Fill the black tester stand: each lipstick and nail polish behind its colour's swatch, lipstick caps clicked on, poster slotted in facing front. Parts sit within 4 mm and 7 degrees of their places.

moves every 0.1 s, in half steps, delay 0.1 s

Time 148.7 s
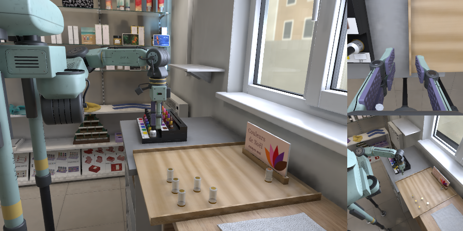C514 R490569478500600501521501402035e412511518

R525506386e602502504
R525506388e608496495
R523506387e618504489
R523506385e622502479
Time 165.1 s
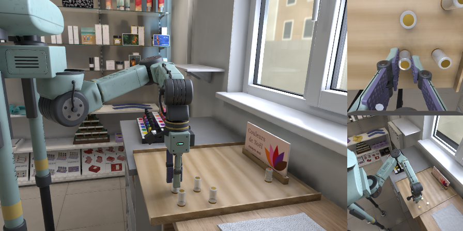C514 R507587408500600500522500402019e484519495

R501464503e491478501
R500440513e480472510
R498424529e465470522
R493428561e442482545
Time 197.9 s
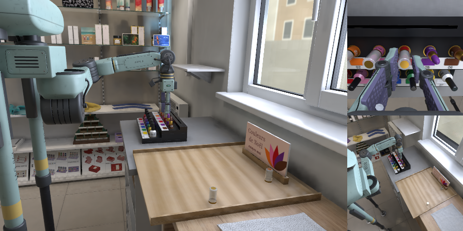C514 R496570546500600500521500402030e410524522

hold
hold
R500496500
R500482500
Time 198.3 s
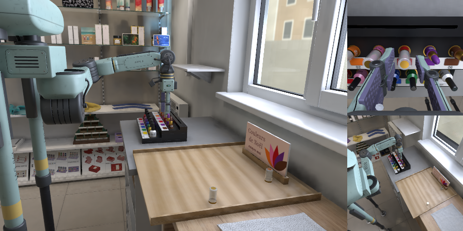C514 R496569546500600500521500402035e410524522

R501466492
R507456468
R512460441e506472494
R520478414e506480496
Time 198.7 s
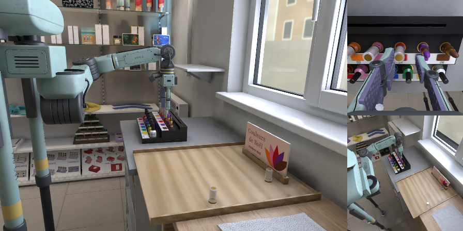C514 R497562540500600500521500402035e411520521

R523498398e511486498
R526508390e515492499
R525510388e522492499
R525510386e528490499
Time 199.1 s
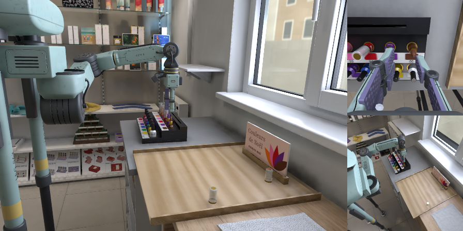C514 R503562518500600501521501402035e414517521

R525508388e536492500
R525508388e543488498
R526508388e550488496
R526508388e558484493
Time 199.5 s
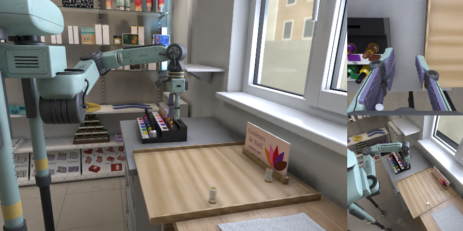C514 R508564495500600501521501402035e422515520

R524510390e560486491
R525510388e566484487
R525508388e574486483
R526508390e577486480
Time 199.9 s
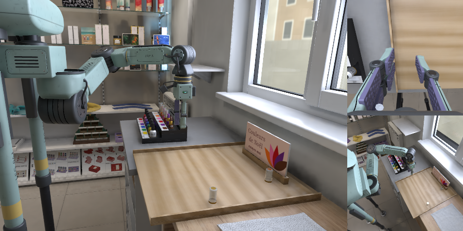C514 R513566472500600501521501402035e436511518

R526508388e589508481
R526508388e595518476
R524508390e592508467
R524508390e587490456
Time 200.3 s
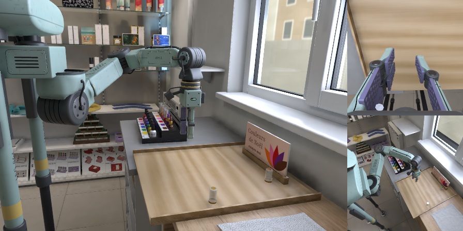C514 R519567449500600501521501402035e455512512

R524508390
R526508390e595514446
R526508388e597524441
R524508390e587512433
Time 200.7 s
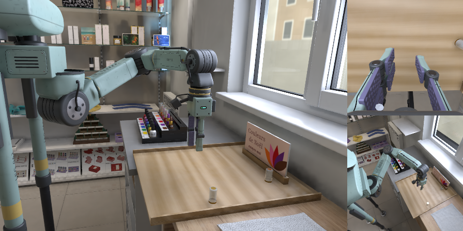C514 R525569426500600500521500402035e475513501

R523510392e576498427
R523512392e572498421
R524520402e563502424
R519532422e549510439
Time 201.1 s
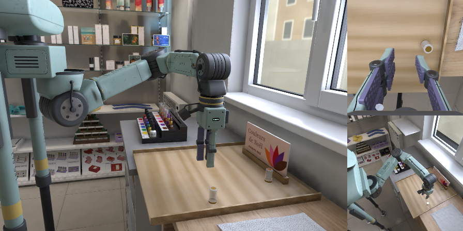C514 R529571407500600501521501402035e487513489

R512540447e534516459
R505538474
R503528492
hold
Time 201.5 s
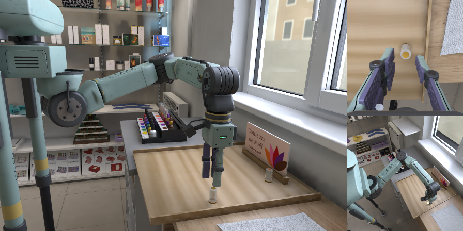C514 R531579397500600500521500402035e495516480

R500504500
hold
hold
R500510500
R502522501
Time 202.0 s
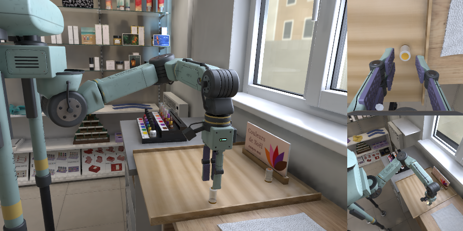C514 R531580397500600500521500402035e495517480

R503530499
R501530498
R500522500
R499514502500498500500
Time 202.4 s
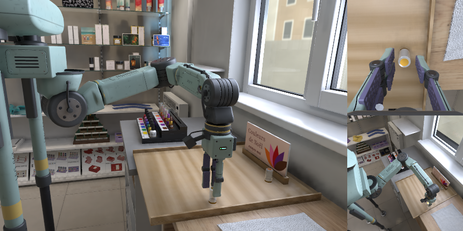C514 R532586397500600500521500402035e496520480

R500508500
hold
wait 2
R500498500500500500475
hold
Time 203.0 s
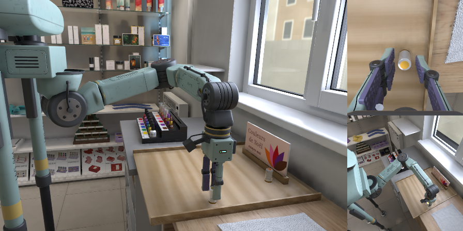C514 R532587397500600500522500402035e496520480

hold
hold
hold
hold
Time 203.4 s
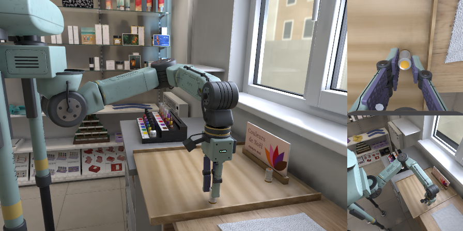C514 R532587397500600500522500402019e496520480

hold
hold
R500492500
R500476500e497484497
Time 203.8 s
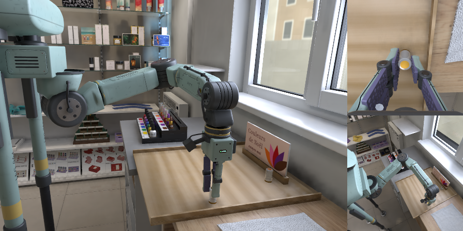C514 R532587397500600500522500402019e496520480

R499452508e488470504
R495428520e478462514
R489422543e466466530
R483434572e451476555
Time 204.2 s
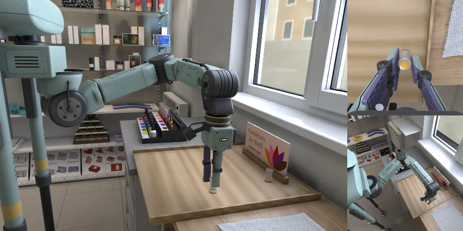C514 R531575399500600500522500402019e492513483

R479454596e436486575
R477470608e430498577
R475480612e425504575
R475484614e420506571
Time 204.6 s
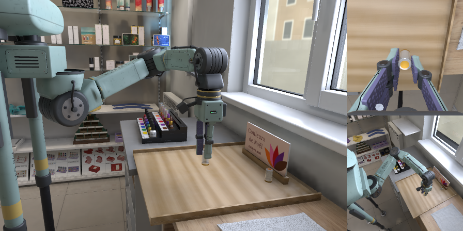C514 R526566419501600499522499402019e477512499

R475486612e417508566
R475484614e415512561
R474484612e416514553
R473484613e413516548
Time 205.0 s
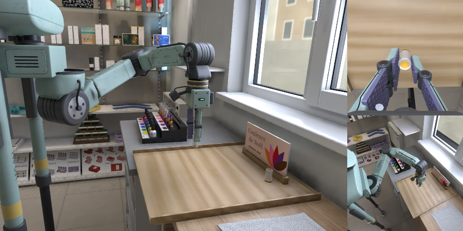C514 R521563443501600499522499402019e459515512

R474486612e416516540
R475486614e419516533
R475484614e419510527
R474484616e412486516
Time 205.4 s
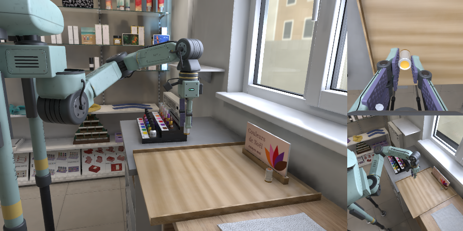C514 R515560466500600499522499402019e441518519

R475484614e416482511
R475484614e427496508
R475484612e439504506
R475484614e437482497
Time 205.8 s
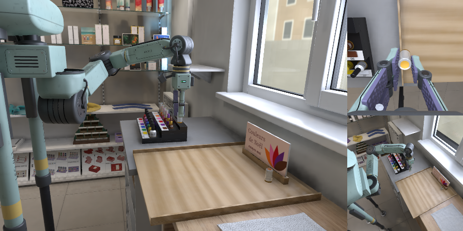C514 R509556489500600499522499402019e425517521

R475484612e447478494
R474484612e456492497
R475486614e466506501
R475488612e474508501
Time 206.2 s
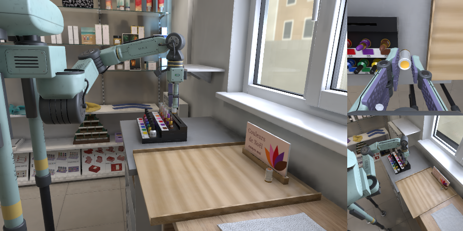C514 R504553512500600499522499402019e416515520

R478502600e482512502
R482524581e482514502
R491538550e486498497
R496538522e487490495
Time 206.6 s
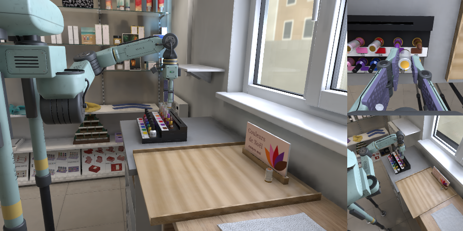C514 R499555531500600499522499402019e412517520

R499526504e492494497
hold
hold
hold
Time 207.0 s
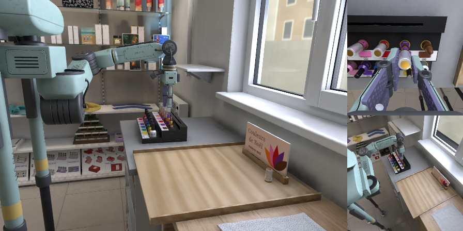C514 R499559533500600500522500402019e411516520

R500500500
R500504500
R500510500
R500512500
R500512500
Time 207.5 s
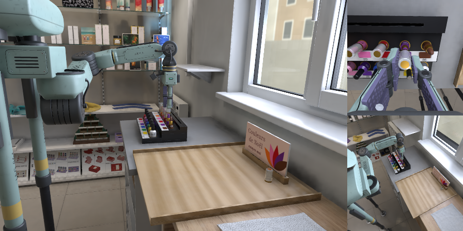C514 R499561533500600500522500402019e411517520

R500510500
R500512500
R500512500
R500512500
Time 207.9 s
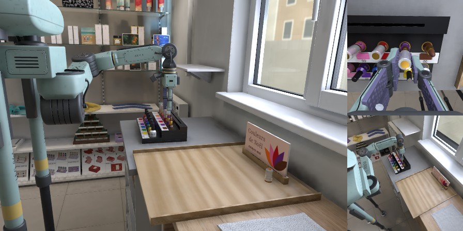C514 R499563533500600500522500402019e411518520

R500512500
R500512500
R500512500
R500510500
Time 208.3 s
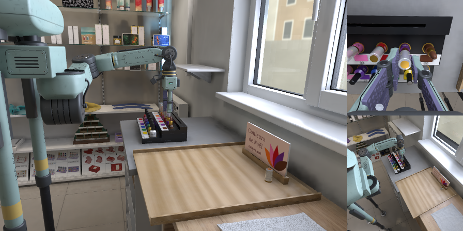C514 R499566533500600500522500402019e410520521

R500512500
R500512500
R500512500
R500510500
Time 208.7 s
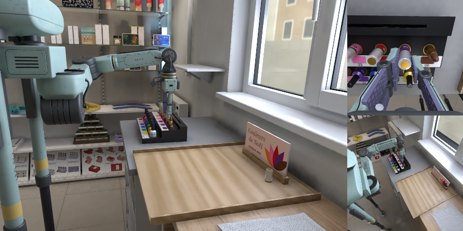C514 R499568533500600500522500402019e410521521

R500512500e498498499
R500512500
R500510500
R500512500
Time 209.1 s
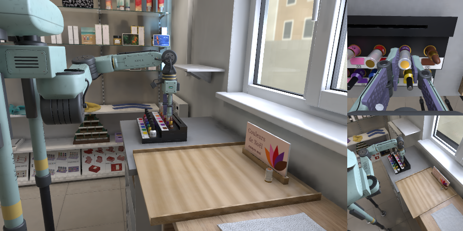C514 R499570533500600500522500402019e410521521

R499514502
hold
R500508500
R500504500
hold
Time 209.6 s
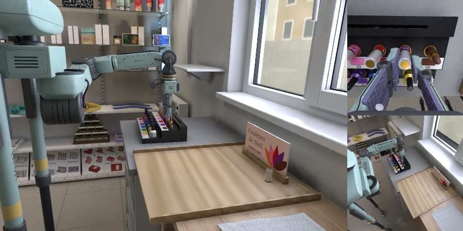C514 R499570533500600500522500402019e410521521

hold
R500500500
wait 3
R500500500500500500516
hold
hold
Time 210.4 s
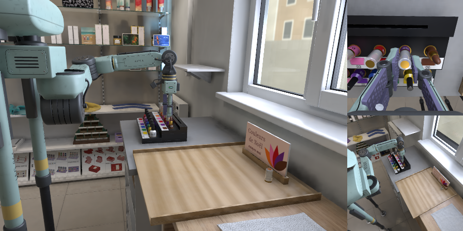C514 R499570533500600500522500402024e410521521

hold
hold
hold
R500494500
R500480500
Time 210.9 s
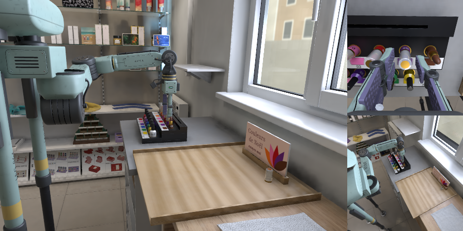C514 R499570533500600500522500402035e410521521

R506464494
R520452473
R537454449e536468494
R556468426500502500500e553472495
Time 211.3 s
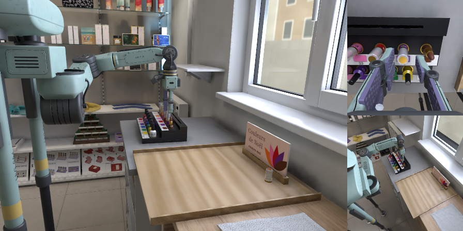C514 R501562529500600500522500402035e414516520

R565484412e563478495
R569492406e570482493
R570492404e575482490
R569492406e579484487
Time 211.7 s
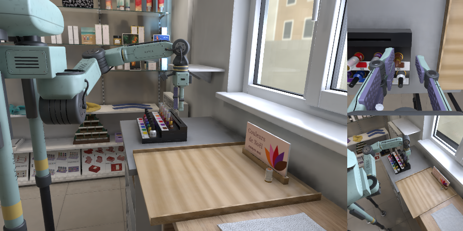C514 R515558512500600500521500402035e428512519

R568494407e580486484
R571494406e584486477
R568492407e584488472
R568492407e583488468
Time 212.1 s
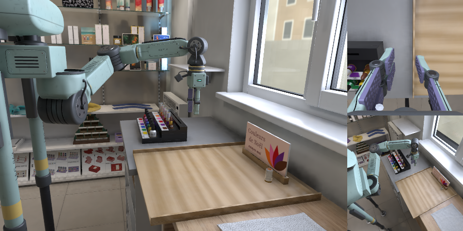C514 R528557495500600500521500402035e441510516

R568492407e585488462
R569492406e587490456
R568492407e585494451
R568492407e582494446
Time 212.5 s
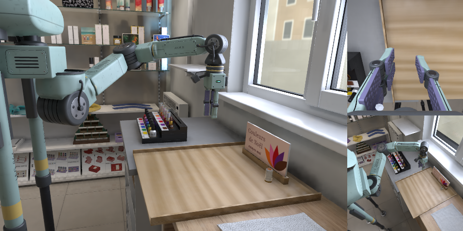C514 R544555474499600500521500402035e463507506

R569492406e583496440
R568492407e580498435
R569492406e578502428
R568494407e574504422
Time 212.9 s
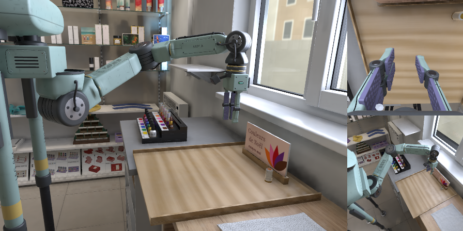C514 R558553454499600500521500402035e481506492

R569494406e573506413
R568496409e568508409
R564504414e561512411
R552522429e547518427
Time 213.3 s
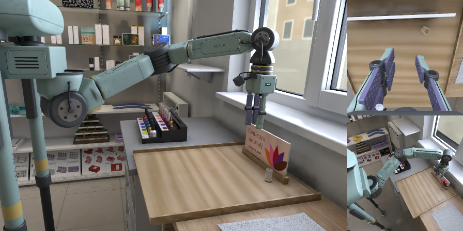C514 R573552435499600500521500402035e496508474

R536534453
R521536478
R509528493
hold
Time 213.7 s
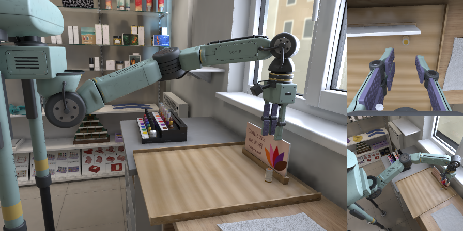C514 R579558427500600500521500402035e500512467

hold
hold
R500516500
R500534500
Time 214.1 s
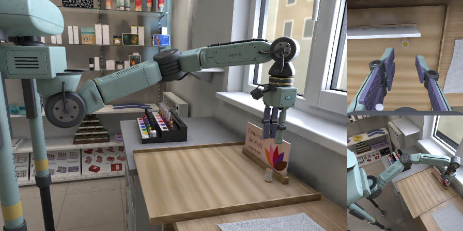C514 R579559427500600500521500402035e500513468

R499558502
R501572503e503528516
R500576500e504528514
R500570500e507528509
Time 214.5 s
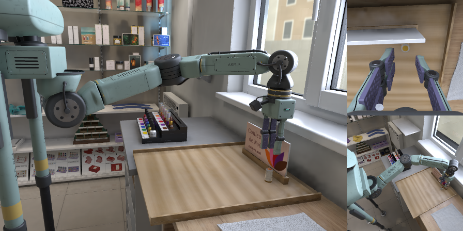C514 R580572427500600500521500402035e501518471

R500560500e502528511
R500548500e504524508
R500534500e502516505
R500522500e501510503
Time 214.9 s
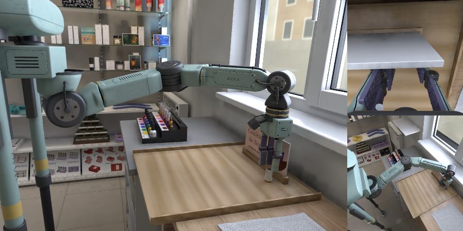C514 R579583427500600500521500402035e501523472

R500512500e502506501
Re500500500
R500500500
hold
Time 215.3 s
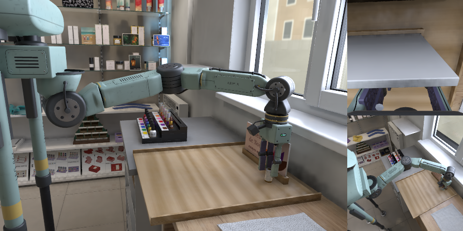C514 R580586427500600500521500402035e501524473

R500500500500500500475
R500500500
hold
hold
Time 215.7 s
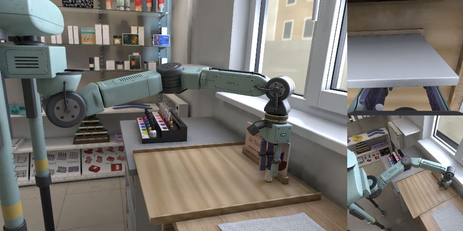C514 R579586427500600500521500402024e501524473

hold
hold
hold
hold
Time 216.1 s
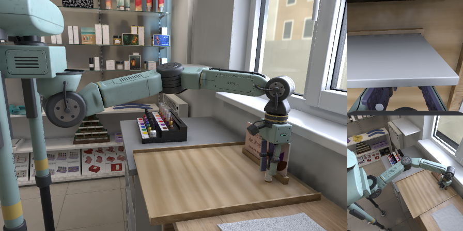C514 R579586427500600500521500402019e501524473

R500498500
R500484500
R499464502
R493440508
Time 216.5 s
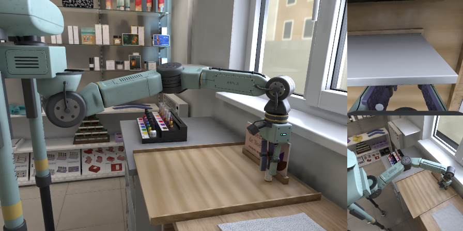C514 R579584427500600500521500402019e501522472

R485426518
R466426541e468456536
R448440562e452458559
R439458578e439468576
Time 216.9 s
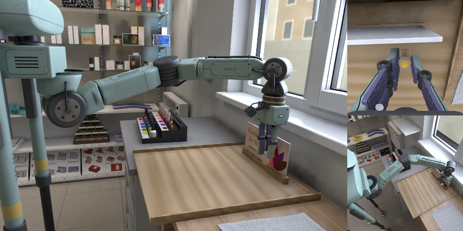C514 R575570433501600500521500402019e494514480

R432472584e437478577
R430480586e431482575
R428482589e424484573
R432482586e424486565
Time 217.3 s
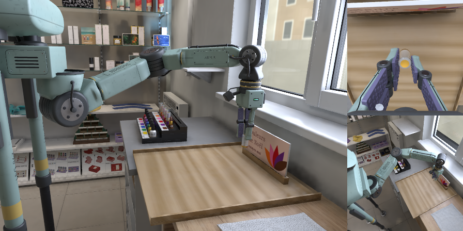C514 R560563449501600500521500402019e479510496

R429482587e419488561
R429484587e417490556
R428482589e414494551
R430482586e417496543
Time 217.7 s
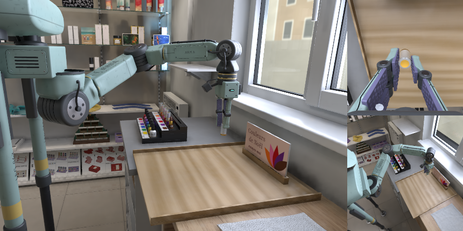C514 R546560467501600500521500402019e462508507

R429482587e414498540
R429482587e416498534
R429484587e415500530
R429484587e417502524
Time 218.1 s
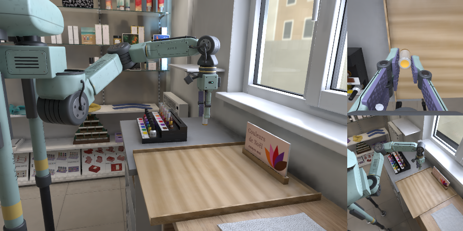C514 R531556485501600500521500402019e444508515

R431482588e417504520
R432482586e421504515
R432482586e424506511
R430486586e427510508
